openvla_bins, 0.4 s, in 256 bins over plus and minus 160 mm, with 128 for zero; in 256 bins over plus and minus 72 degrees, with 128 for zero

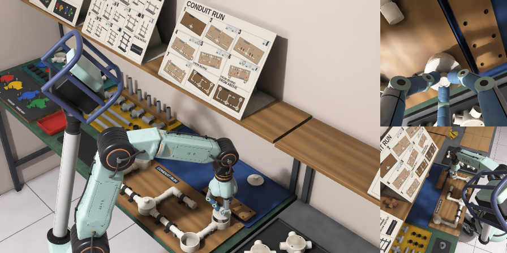R 110 284 1685, 0 80 60, 96 16 -22, 13, tips 0 -14 145, 13 8 146, -12 7 146. Base. Camera 1294, 0 -81 -58

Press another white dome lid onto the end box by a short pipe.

126 133 127 129 129 129 51 128 128 128 128 128 128 128 128 128 128 128 128
